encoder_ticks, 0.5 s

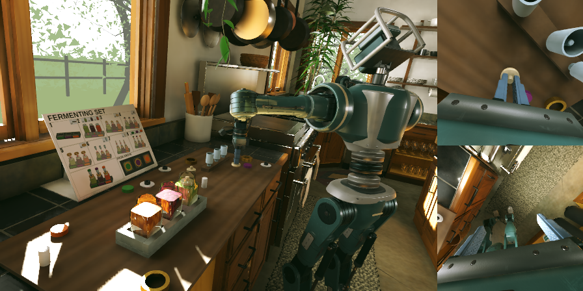R joints 104 55 -87 122 -75 98 -111, 365 -202 254, 0 0 -100, 0 -100 0, 110. L joints 86 84 -105 118 -99 73 103, 345 387 62, 0 0 -100, 93 -37 0, 12. Torso joints 504. Base. Camera -686 1010 476, 86 -43 -28, -42 -90 11
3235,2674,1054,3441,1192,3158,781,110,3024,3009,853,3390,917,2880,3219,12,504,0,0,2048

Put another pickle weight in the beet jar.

3235,2673,1054,3440,1192,3158,781,110,3112,3288,889,3414,967,2995,2953,6,503,0,0,2048
